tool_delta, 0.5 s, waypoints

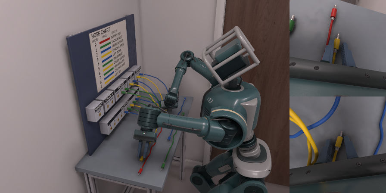R 111 776 1362, -8 73 68, 99 1 11, 31. L -51 777 909, -22 73 -65, -95 0 32, 20. Base. Camera 1618, -2 44 90, 100 5 0

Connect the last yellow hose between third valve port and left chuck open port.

R496500504500500501488 L497501503500500500480 B500500500
